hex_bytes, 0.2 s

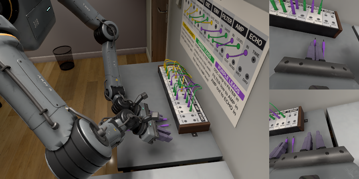R 101 653 492, 80 59 9, 11 0 -99, 16. L 85 708 644, 86 51 8, 10 -1 -100, 5. Base. Camera 729, -3 63 78, 100 5 0

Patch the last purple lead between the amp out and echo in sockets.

800800800800800800D388CA7CB7837F47D27FCFFF800800800
